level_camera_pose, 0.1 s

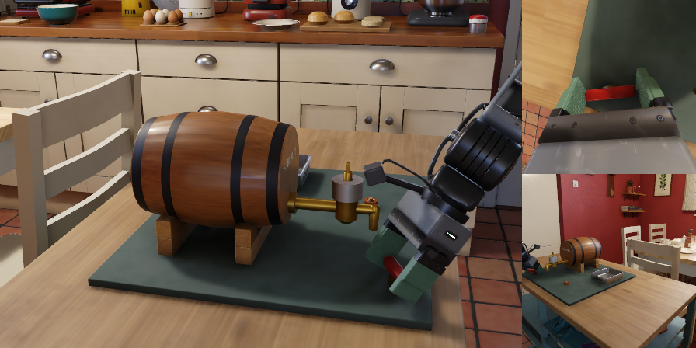R 167 401 685, -57 82 -12, -20 1 98, 79. Camera 438, 0 36 93, 100 1 0
R542600421443582488480501598079

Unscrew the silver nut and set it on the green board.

R542598421443582488480501598086
